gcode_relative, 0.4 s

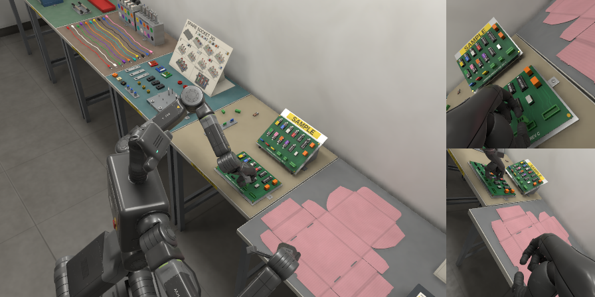R 412 -402 152, 0 0 -100, 71 71 0, 5, tips 18 32 107, 18 61 108, 7 44 75, -10 40 66, -21 39 59. L 495 42 46, 0 0 -100, -95 -30 0, 2, tips 18 -34 106, 19 -57 108, 6 -45 63, -10 -43 56, -22 -42 51. Base. Camera -55 -916 1346, 29 65 -70, 93 -36 5

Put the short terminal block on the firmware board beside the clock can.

T1 G91 G1 X0.0 Y0.6 Z0.2 A0.0 B0.0 C0.0 S5.7
T2 G91 G1 X-1.1 Y-3.1 Z-3.6 A0.0 B0.0 C0.6 S0.0
T2 M100 (thumb) -0.4 4.5 2.6
T2 M100 (index) -0.9 -3.2 2.6
T2 M100 (ring) 0.1 -1.1 -1.1
